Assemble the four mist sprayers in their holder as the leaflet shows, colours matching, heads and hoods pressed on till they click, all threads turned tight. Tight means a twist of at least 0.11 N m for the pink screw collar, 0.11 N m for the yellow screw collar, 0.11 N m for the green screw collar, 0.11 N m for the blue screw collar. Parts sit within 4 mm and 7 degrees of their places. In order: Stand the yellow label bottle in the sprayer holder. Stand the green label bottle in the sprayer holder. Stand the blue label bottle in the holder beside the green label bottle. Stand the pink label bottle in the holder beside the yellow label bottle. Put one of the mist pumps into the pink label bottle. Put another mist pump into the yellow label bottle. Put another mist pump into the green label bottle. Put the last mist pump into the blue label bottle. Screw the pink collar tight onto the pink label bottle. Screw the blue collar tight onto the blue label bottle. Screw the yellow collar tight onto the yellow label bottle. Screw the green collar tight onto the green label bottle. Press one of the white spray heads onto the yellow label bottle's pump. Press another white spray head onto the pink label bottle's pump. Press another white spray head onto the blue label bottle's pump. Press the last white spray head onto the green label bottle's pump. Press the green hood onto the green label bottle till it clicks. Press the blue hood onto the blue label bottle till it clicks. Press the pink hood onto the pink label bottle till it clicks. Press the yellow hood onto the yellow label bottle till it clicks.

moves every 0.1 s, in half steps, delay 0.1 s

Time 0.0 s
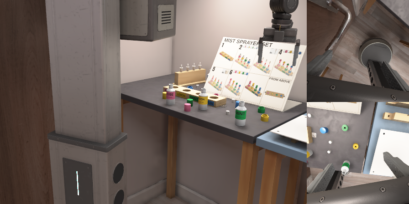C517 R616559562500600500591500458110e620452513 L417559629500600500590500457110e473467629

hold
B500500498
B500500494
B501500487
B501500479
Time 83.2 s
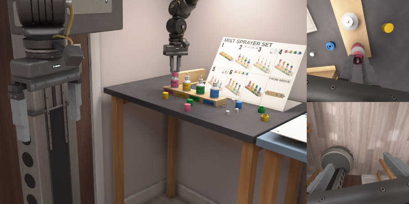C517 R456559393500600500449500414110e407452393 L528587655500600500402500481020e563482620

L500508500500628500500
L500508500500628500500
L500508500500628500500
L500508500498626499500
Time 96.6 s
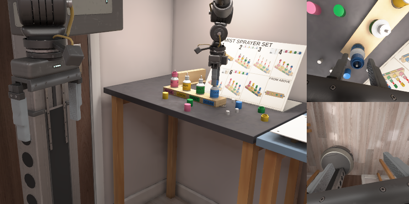C517 R457559393500600500449500414110e407452393 L569590611500600499528501596043e562480566

L500500500502380501500
L500500500500378500500e498510493
L500498500500380500500
L500500500500380500500e500500500
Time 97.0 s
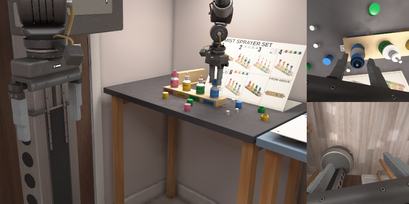C517 R457559393500600500449500414110e407452393 L569590611500600500450500587043e562478567

L500500500500380500500e500498500
L500500500500378500500
L500500500499378502500e500502497
L500500500499378502500
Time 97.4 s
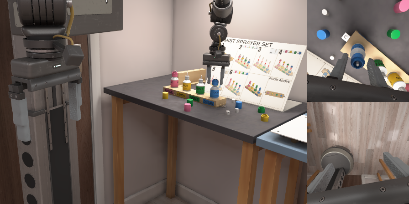C517 R457559393500600500449500414110e407452393 L569590611500600500403500525043e562478567

L500500500500404500500
L500500500500446500500
hold
hold
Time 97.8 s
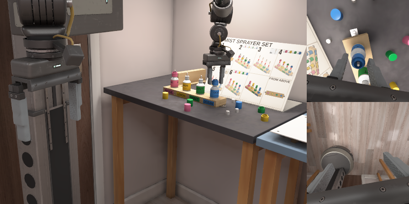C517 R457559393500600500449500414110e407452393 L569590611500600500404500471043e562477568

hold
L500500500500500500460
L500500500500500500460
L500500500500500500460
L500500500500500500466
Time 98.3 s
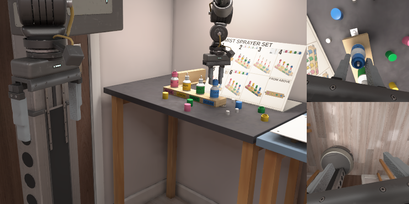C517 R457559393500600500449500414110e407452393 L569590611500600500404500471028e562477568

hold
hold
L500502500500524500500
L500508500500568500500
L500510500500602500500
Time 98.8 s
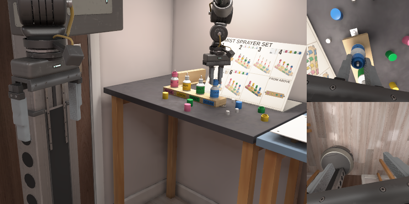C517 R457559393500600500449500414110e407452393 L570590611500600500403500475027e562478568

L500510500500620500500
L500510500500622500500
L500510500500624500500
L499510502500622500500
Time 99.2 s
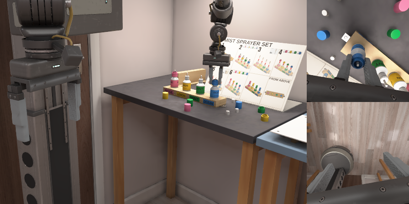C517 R456559393500600500449500414110e407452393 L570591611500600500411500545027e561483564

L499510502500622500500
L499510502500622500500
L500510500500622500500
L499510502500620500500
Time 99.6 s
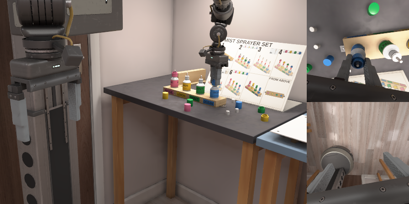C517 R456559393500600500449500414110e407452393 L569591611500600500471500596027e560488561

L499510502500622500500e493530489
L499510502500622500500e495524493
L502510501500624500500
L500510503500624500500
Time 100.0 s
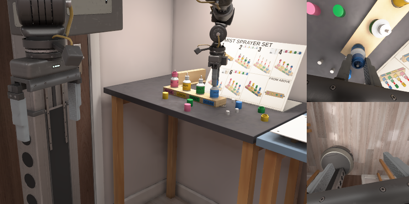C517 R456559393500600500449500414110e407452393 L569591611500600500548500588027e559493559

L500510503500622500500e497518497
L500510503501622498500e498508499
L502510501500624500500e498508499
L502510501500624500500e500502500
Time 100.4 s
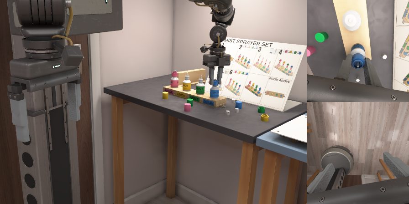C517 R456559393500600500449500414110e407452393 L569591611500600500596500527027e558495558

L502510501500622500500e500502500
L500510503500622500500e499512502
L502510501500622500500e500506503
L502508501500624500500e500504503
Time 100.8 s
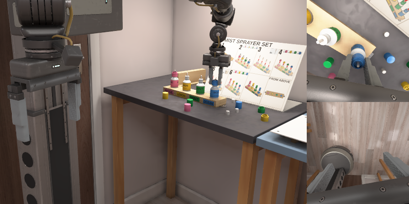C517 R456559393500600500449500414110e407452393 L569591611500600500586500449027e558496558

L502506501500624500500e498508499
L502504501500600500500
L500504500500558500500
L500504500
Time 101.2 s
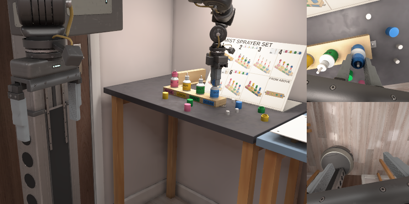C517 R456559393500600500449500414110e407452393 L569591611500600500526500404027e558497558

hold
hold
L500500500
hold
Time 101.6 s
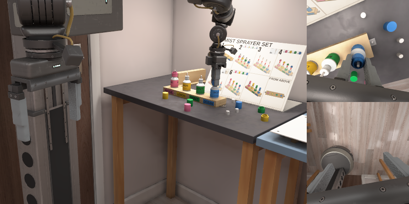C517 R456559393500600500449500414110e407452393 L569591611500600500518500402027e558497557

hold
hold
L500500500500500500516
hold
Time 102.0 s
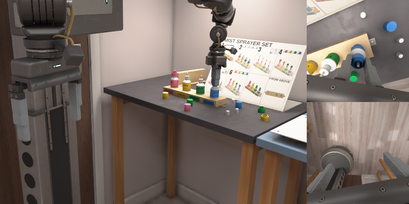C517 R457559393500600500449500414110e407452393 L569591611500600500518500402027e558497557

hold
hold
L502498501500484500500
L502494501500442500500
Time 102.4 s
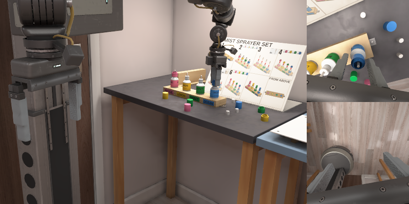C517 R457559393500600500449500414110e407452393 L569591611500600500518500402043e558497557

L499490502500402500500
L497488500500380500500
L498486499500376500500e508462512
L500484500500378500500
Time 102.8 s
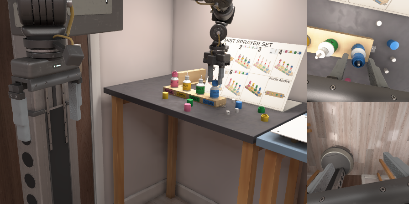C517 R457559393500600500449500414110e407452393 L569589611500600500573500432043e558494558

L500486500500378500492
L499492502500376500500
L500496500500376500500e505472512
L500498500500376500500
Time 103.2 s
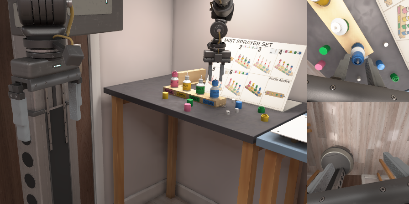C517 R457559393500600500449500414110e407452393 L569587611500600500600500506035e560487560

L501498498500378500500
L500500500500376500500
L500500500500376500500e504476517
L500500500500378500500
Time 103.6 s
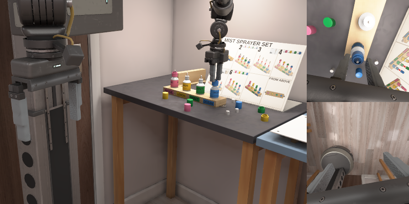C517 R457559393500600500449500414110e407452393 L569587611500600500564500577035e560482562

L500500500499378502500
L500500500499378502500e504474517
L500500500500378500500
L500500500502376501500
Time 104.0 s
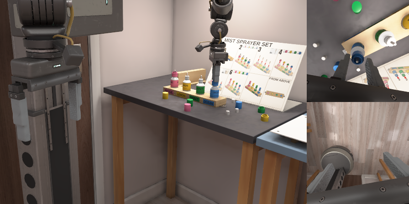C517 R457559393500600500449500414110e407452394 L570587611500600499488501599035e561478565

L500500500502376501500
L500500500500378500500e502492510
L499500502500378500500
L499500502500376500500e500500497
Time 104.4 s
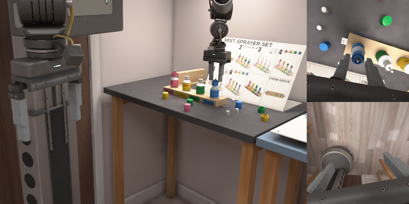C517 R457559393500600500449500414110e407452394 L569587611500600500419500559035e562474568

L500500500499376502500e500504497
L500498500499378502500
L500498500500394500500e500496503
L500500500500434500500
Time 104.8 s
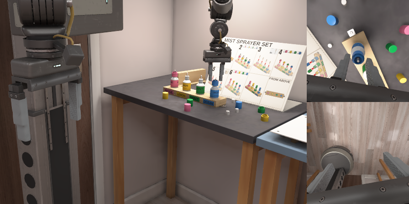C517 R457559393500600500449500414110e407452393 L570587611500600500402500482035e562474568

hold
L500500500500496500500
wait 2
L500500500500500500465
hold
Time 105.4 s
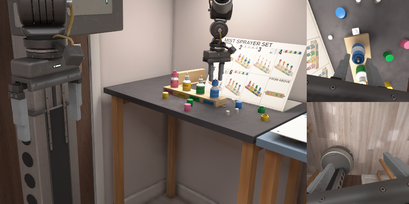C517 R457559393500600500449500414110e407452394 L569587611500600500407500464035e562473568

hold
hold
L500500500500504500500
L500504500500538500500
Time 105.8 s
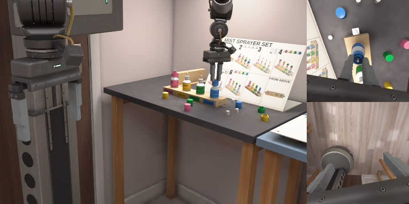C517 R457559393500600500449500414110e407452394 L570587611500600500407500463020e562473568

L500508500500584500500
L500510500500618500500
L500508500500628500500
L500508500500630500500
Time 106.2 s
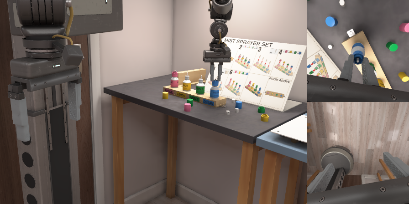C517 R456559393500600500449500414110e407452393 L569587611501600500400501507020e562476566

L500508500500630500500
L499508502500628500500
L499508502500630500500
L500508500501628498500e496528486
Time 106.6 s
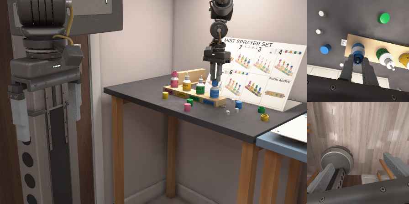C517 R456559393500600500449500414110e407452393 L569587611500600499440501580020e561482563

L502508501501630498500
L502508501500630500500
L500508503500630500500
L499510502500630500500
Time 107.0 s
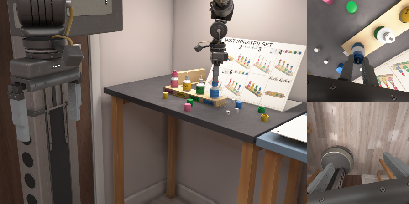C517 R456559393500600500449500414110e407452394 L569587611500600499521500598020e560487560

L499512502501630498500
L499516502501630498500e494534492
L500518503500630500500e495530496
L502522501502630501500e499514502
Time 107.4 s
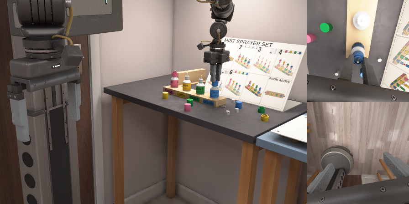C517 R456559393500600500449500414110e407452394 L569587611501600500587500549020e559492558

L502526501502628501500e499516502
L502526501500620500500
L500524503499608502500e500514503
L502524501499592502500e502504504
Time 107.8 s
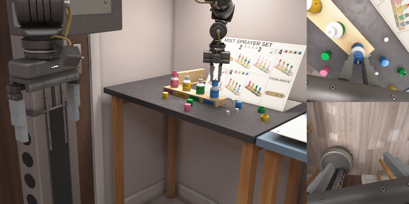C517 R456559393500600500449500414110e407452393 L569588611501600500595500469020e558493558

L503524503500574500500
L503524503500548500500
L503524503499524502500
hold
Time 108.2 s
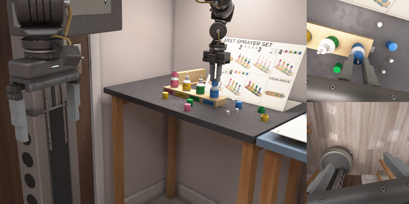C517 R456559393500600500449500414110e407452393 L569588611501600500569500427020e559493558

hold
L502526501500520500500
L502530501500536500500
L502530501500542500500
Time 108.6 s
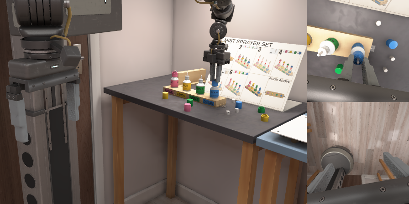C517 R456559393500600500449500414110e407452393 L569588611500600500564500423020e558493558

L503530503499536502500
L503530503499522502500
hold
L503530503499504502500
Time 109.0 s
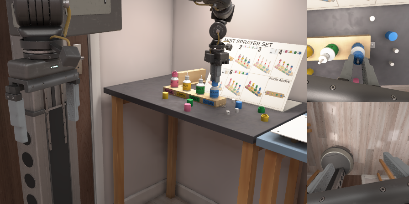C517 R456559392500600500449500414110e407452393 L569588611501600500546500411020e558495557

hold
hold
L503514503
L503502503499500502515e503482503
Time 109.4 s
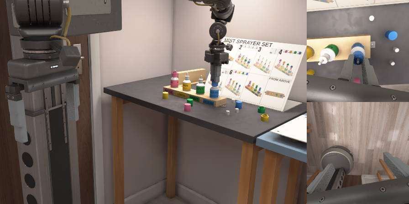C517 R456559393500600500449500414110e407452393 L569588611501600500545500411020e558495557

L503498503e505478507
hold
hold
L497496497
